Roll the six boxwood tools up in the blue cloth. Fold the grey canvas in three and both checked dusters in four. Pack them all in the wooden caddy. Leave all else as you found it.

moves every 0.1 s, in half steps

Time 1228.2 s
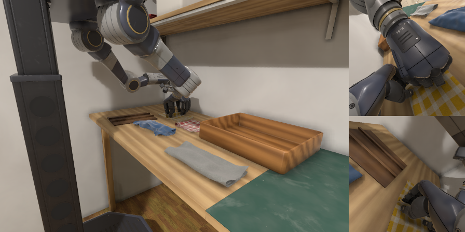C515 R495575522500600501437499578002t515533626i521550626m503550626r487548622l472550610e513517427 L514575536501600500437501578004t516467626i521446627m503450627r487453622l472446610e441525511

Rt501510498i500497499m501496499 Lt500494499i500504499m500503499l501506499
Rt501516496i499494498m501494498 Lt500488497i499506498m501505498
Rt502519494i499493497m501493497 Lt500482495i499508497m501506497
Lt501480494i499509497m501507497
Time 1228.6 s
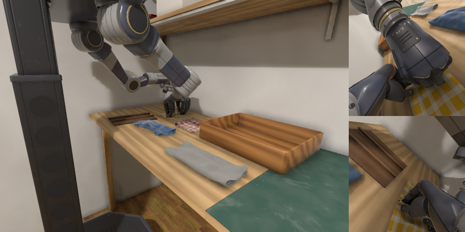C515 R495575522500600501437499578000t515534625i521549625m504549626r487547622l473549610e513517427 L514575536501600500437501578002t516466626i521450626m504450627r487453622l473451609e441525511

hold
hold
Ri499492497
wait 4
R500500496 L498500499
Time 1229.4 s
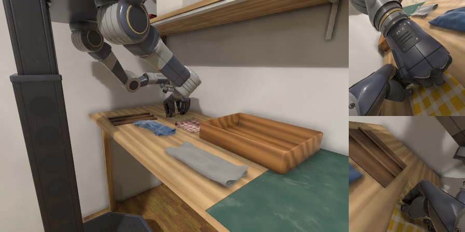C515 R495575522500600501437499578000t515534625i521549625m504549626r487547622l473549610e513517427 L514574536501600500437501578001t516466626i521449626m504450627r487453622l473451609e441525511

R500494496 L498494499e497494507
R499488497 L499486497
R499480497 L499480497
R499470497 L499472497
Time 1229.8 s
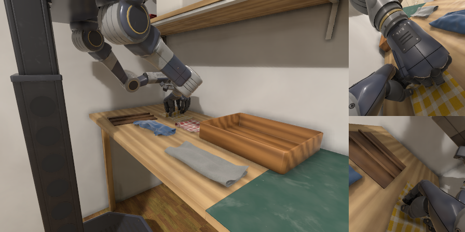C515 R495572522500600501437499578000t515535625i521549625m504549626r487547622l473549610e514516426 L514572536500600499437501578001t516465626i521449626m504450627r487453622l473451609e440525512

R499466497 L499466497
R499466497e513484502 L499466497
R499470497 L499470497
R499482497 L499482497
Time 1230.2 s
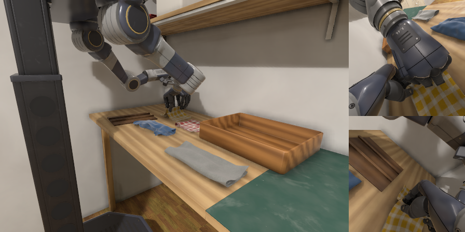C515 R495565522500600501437499578000t515535625i521549625m504549626r487547622l473549610e517513426 L514565536500600500437501578001t516465626i521449626m504450627r487453622l473451609e440524513

hold
L499498497
hold
L499498497
hold
R500490496 L499490497
R500476496 L499476497
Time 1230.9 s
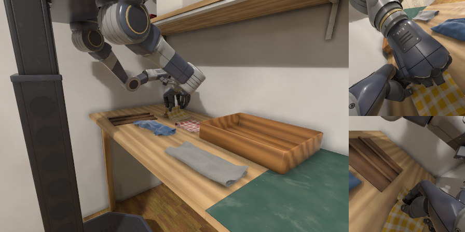C515 R495565522500600501437499578000t515535625i521549625m504549626r487547622l473549610e517513426 L514565536500600499437501578001t516465626i521449626m504450627r487453622l473451609e440524513

R500464496 L500464496
R500456496498500499500 L500456496
R500452496 L500452496
R500452496 L502452496
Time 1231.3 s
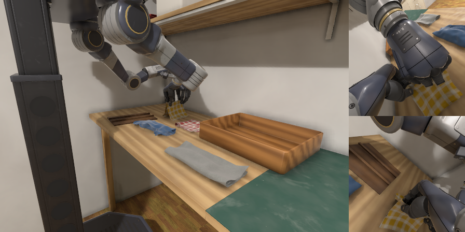C515 R495556522501600500437500578000t515535625i521549625m504549626r487547622l473549610e519510426 L514555536500600500437501578001t516465626i521449626m504450627r487453622l473451609e441522514

R502456492 L503456495502500501500
R503458490 L504458491502498501500
R506460487500496500500 L505460489500496500500
R508460484500494500500e514480498 L506460487500496500500
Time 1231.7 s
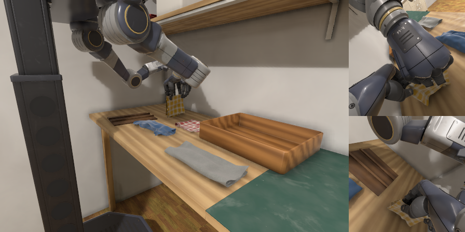C515 R496546520501600500436500577000t515535625i521549625m504549626r487547622l473549610e521507426 L515546534500600500436500577001t516465626i521449626m504450627r487453622l473451609e442520515

R511462481500494500500 L509462486500494500500
R515464478500492500500 L511464483500492500500
R516468477499490502500 L511466481500492500500
R516470477500490500500 L511470481500490500500
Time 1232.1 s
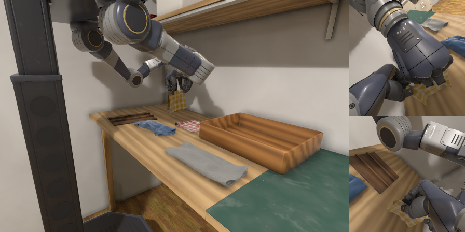C515 R499539516500600500431500573000t515535625i521549625m504549626r487547622l473549610e525504424 L517538532500600500432500573001t516465626i521449626m504450627r487453622l473451609e444519515

R517472475500490500500 L511474481500490500500
R518476473500490500500 L514478480500490500500
R523478471500490500500 L517478479500488500500
R526480470500486500500 L518478477500486500500
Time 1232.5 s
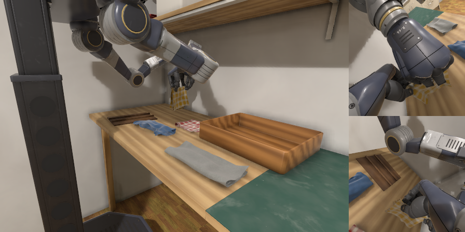C515 R503533511501600500426500567000t515535625i521549625m504549626r487547622l473549610e528503422 L520533528500600500426500567001t516465626i521449626m504450627r487453622l473451609e446519514

R529480467500484500500 L519480476500486500500
R532482467500484500500 L521482475500486500500
R532484467500484500500e515486487 L521484475500484500500
R533486465498484499500 L521484475500484500500
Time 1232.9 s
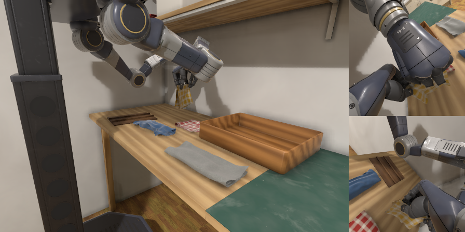C515 R510530504501600501418500558000t515535625i521549625m504549626r487547622l473549610e531501418 L525530523500600500419500558001t516465626i521449626m504450627r487453622l473451609e448519512

R533488465498486499500 L522488473500484500500
R530492466499486502500 L522492473501484498500
R530496466500486500500 L520496472501486498500
R530496466500484500500 L518496471500486500500
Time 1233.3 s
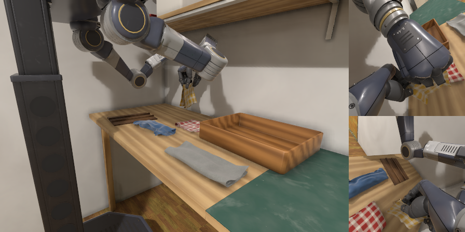C515 R518528497500600500412500548000t515535625i521549625m504549626r487547622l473549610e533500415 L530528517500600500412500548001t516465626i521449626m504450627r487453622l473451609e450520509

R532496462500484500500 L519498469500484500500
R532498462500486500500 L522498468500486500500
R532500462498486499500 L522498468500486500500
R530498466498486499500e511486487 L520498468500486500500
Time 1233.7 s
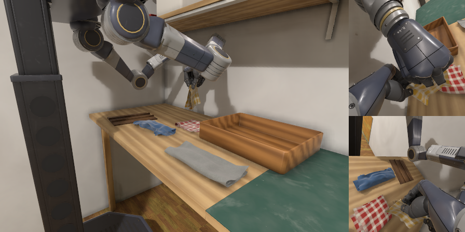C515 R525528489500600500407500538000t515535625i521549625m504549626r487547622l473549610e535500412 L535528511500600500407500538001t516465626i521449626m504450627r487453622l473451609e453521506

R526498470500488500500 L515498474501488498500
R521498475500492500500 L512498479501492498500
R512498484500494500500 L507498486500494500500
hold
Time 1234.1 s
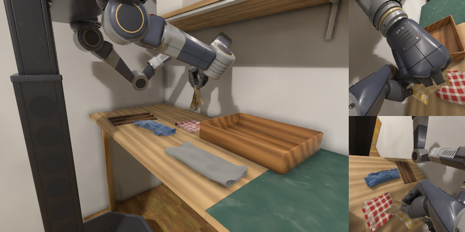C515 R530528484500600501405500531000t515535625i521549625m504549626r487547622l473549610e537498409 L538528506500600500405500531001t516465626i521449626m504450627r487453622l473451609e454521504

hold
R496500498 L498500499
hold
hold
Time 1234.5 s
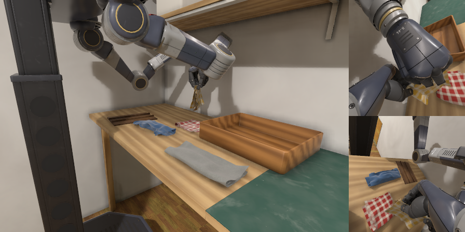C515 R530528484500600500405500531000t515535625i521549625m504549626r487547622l473549610e537498409 L538528506500600500405500531001t516465626i521449626m504450627r487453622l473451609e454522504

L498498499
hold
L497498501
hold
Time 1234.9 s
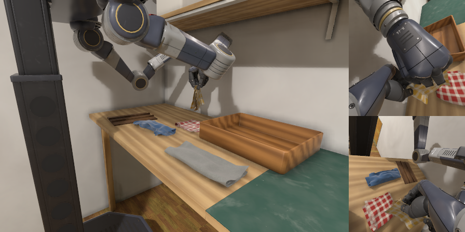C515 R530528484500600500405500531000t515535625i521549625m504549626r487547622l473549610e537498409 L538528506500600500405500531001t516465626i521449626m504450627r487453622l473451609e454521504

hold
hold
B500500499
B501499493
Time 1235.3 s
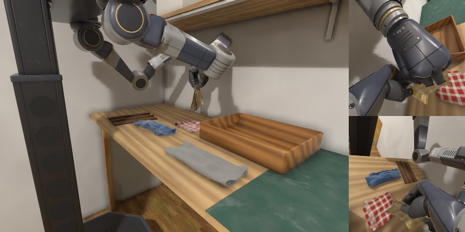C515 R530528483500600500405500531000t515535625i521549625m504549626r487547622l473549610e537498409 L539528506500600500405500531001t516465626i521449626m504450627r487453622l473451609e454521504

B502497481
R499500497 B504495467
B506494455
B507492445
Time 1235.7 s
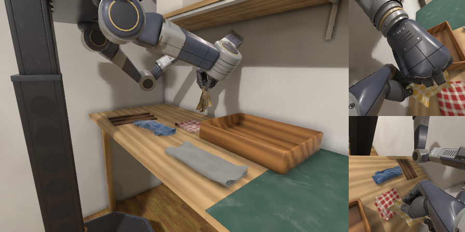C515 R540528471501600500409500541000t515535625i521549625m504549626r487547622l473549610e539498398 L551528492500600500409500542001t516465626i521449626m504450627r487453622l473451609e465521500

B507491437
B508490431
B508490427
B508489427
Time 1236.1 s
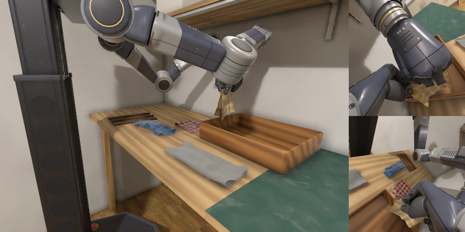C515 R556528443500600500420500560000t515535625i521549625m504549626r487547622l473549610e539498373 L571528461500600500420500560001t516465626i521449626m504450627r487453622l473451609e488521488

B508490429
B508491434
B507492441
B506493451
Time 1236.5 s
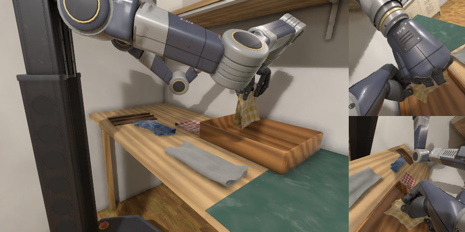C515 R565528415500600500433500574000t515535625i521549625m504549626r487547622l473549610e534498349 L583528430500600500433500574001t516465626i521449626m504450627r487453622l473451609e508521472

B505494462
B503496475
B501499489
hold
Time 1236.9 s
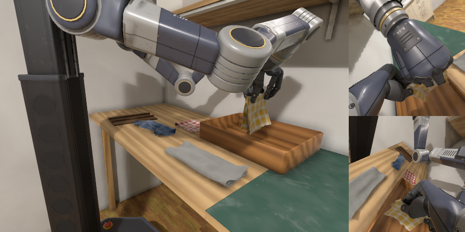C515 R566528405500600501438500578000t515535625i521549625m504549626r487547622l473549610e531498339 L586528419500600500438500578001t516465626i521449626m504450627r487453622l473451609e514521465

hold
hold
hold
hold
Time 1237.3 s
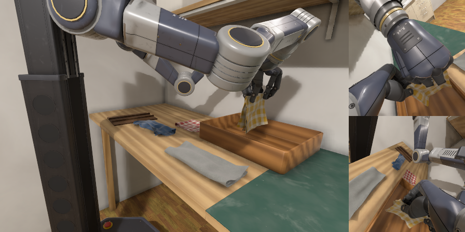C515 R566528406500600500438500578000t515535625i521549625m504549626r487547622l473549610e531498340 L586528420500600500438500578001t516465626i521449626m504450627r487453622l473451609e514521465

hold
hold
hold
hold
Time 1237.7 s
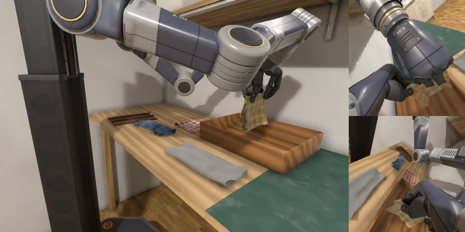C515 R566528406501600500438500578000t515535625i521549625m504549626r487547622l473549610e531498340 L586528420500600500438500578001t516465626i521449626m504450627r487453622l473451609e514521465

hold
hold
hold
hold
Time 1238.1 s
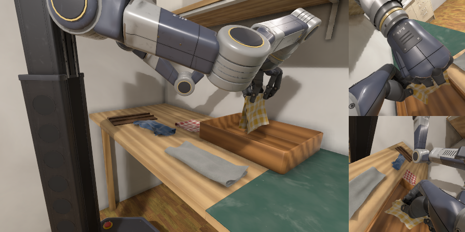C515 R566528406501600500438500578000t515535625i521549625m504549626r487547622l473549610e531498340 L586528420500600500438500578001t516465626i521449626m504450627r487453622l473451609e514521465

hold
hold
hold
hold
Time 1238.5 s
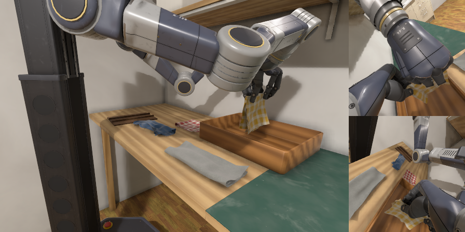C515 R566528406501600500438500578000t515535625i521549625m504549626r487547622l473549610e531498340 L586528420500600500438500578001t516465626i521449626m504450627r487453622l473451609e514521465

hold
hold
hold
hold
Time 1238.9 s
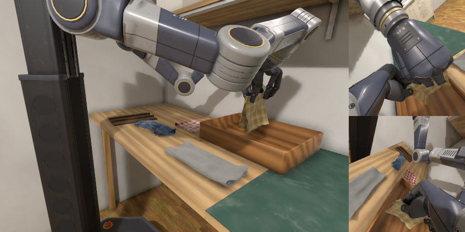C515 R566528406501600500438500578000t515535625i521549625m504549626r487547622l473549610e531498340 L586528420500600500438500578001t516465626i521449626m504450627r487453622l473451609e514521465

hold
hold
hold
hold
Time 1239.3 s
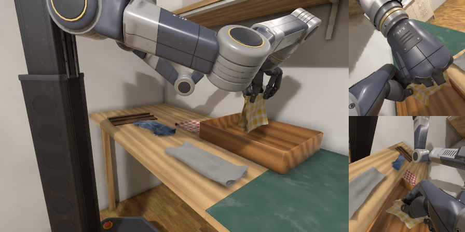C515 R566528406501600500438500578000t515535625i521549625m504549626r487547622l473549610e531498340 L586528420500600500438500578001t516465626i521449626m504450627r487453622l473451609e514521465

hold
hold
hold
R506500492 L506500492
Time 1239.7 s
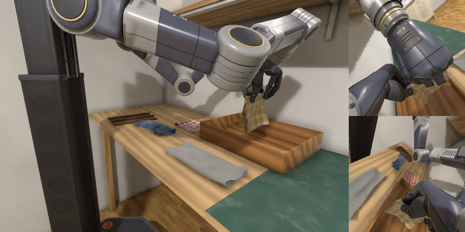C515 R566528406501600500438500578000t515535625i521549625m504549626r487547622l473549610e531498340 L586528420500600500438500578001t516465626i521449626m504450627r487453622l473451609e514521465

R515502483 L515502483
R523504476 L520504477
R527506471498498499500 L525506472498498499500
R527506471 L526506470
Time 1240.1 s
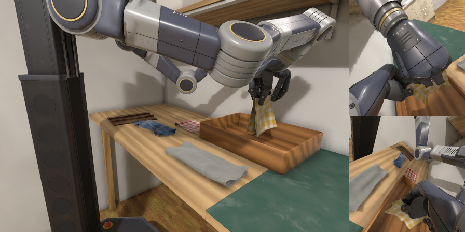C515 R571529401501600500437501578000t515535625i521549625m504549626r487547622l473549610e531496340 L591529415500600500438500578001t516465626i521449626m504450627r487453622l473451609e517519462

R526506470 L527506471
R525506472498500499500 L525506472499500497500
R524508474 L522508473
R520510477498500499500 L519510476497500496500
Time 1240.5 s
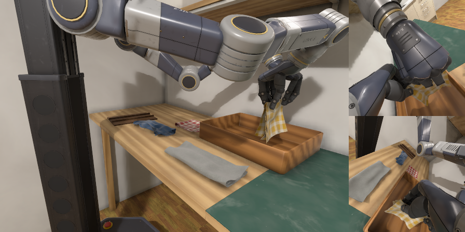C515 R578531394501600499437501578000t515535625i521549625m504549626r487547622l473549610e532494341 L597531408501600499437501578001t516465626i521449626m504450627r487453622l473451609e519515458

R518512477497500496500 L518512477
R516514477 L516514477
R516518477497500496500 L515516478497498496500
R515520478 L515520478
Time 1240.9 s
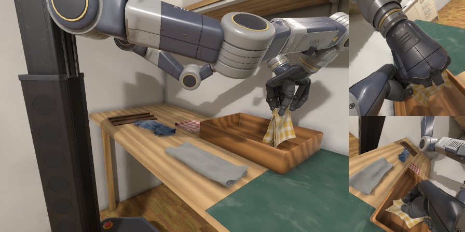C515 R582534389502600497437504578000t515535625i521549625m504549626r487547622l473549610e532492341 L601534404502600497437503578001t516465626i521449626m504450627r487453622l473451609e520514455

R511520481496500498500 L514522480496500498500
R511520483496500498500 L513520482497500496500
R511518483497500496500 L510518485497500496500
R509514486 L508514488
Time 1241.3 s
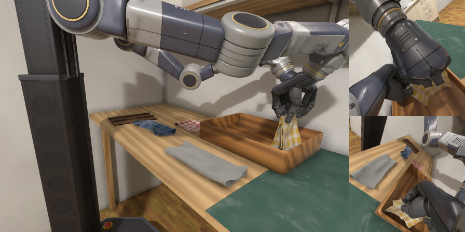C515 R586539385504600495437506577000t515535625i521549625m504549626r487547622l473549610e533492343 L605540399504600495437506577001t516465626i521449626m504450627r487453622l473451609e520513452

R504510491498500499500 L506508492496500498500
R500504496 L501502494
L498500499
hold
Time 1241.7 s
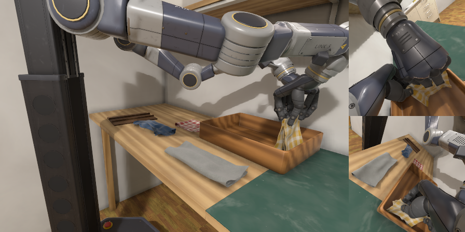C515 R587541384504600495437507577000t515535625i521549625m504549626r487547622l473549610e533491343 L606541398504600494437507577001t516465626i521449626m504450627r487453622l473451609e521513451

hold
hold
hold
hold
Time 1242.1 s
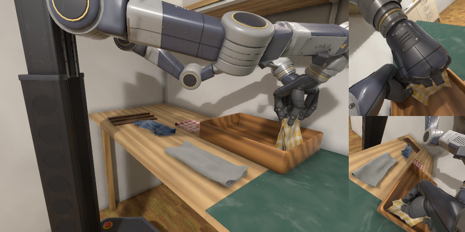C515 R587541384504600495437507577000t515535625i521549625m504549626r487547622l473549610e533491343 L606541398504600494437507577001t516465626i521449626m504450627r487453622l473451609e521513451

R495498502
hold
hold
hold
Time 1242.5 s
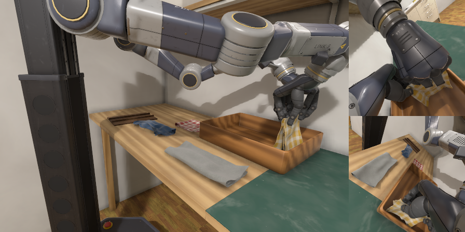C515 R586540384504600495437507577000t515535625i521549625m504549626r487547622l473549610e533492343 L606541398504600494437507577001t516465626i521449626m504450627r487453622l473451609e521513451

hold
hold
R494506504495500496500 L494506504497500496500
R489512508492500494500 L492512507494500495500
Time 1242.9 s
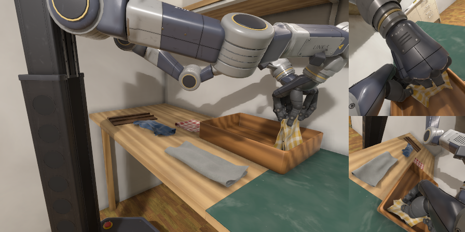C515 R586542384506600492437510577000t515535625i521549625m504549626r487547622l473549610e533492343 L605542398506600493437509577001t516465626i521449626m504450627r487453622l473451609e520514452

R488516510490500493500 L490518511490500493500
R488518512491500491500 L489518513489500490500
R487518514489500490500e495510491 L489518514489500490500
R486518515489500490500 L486518515489500490500
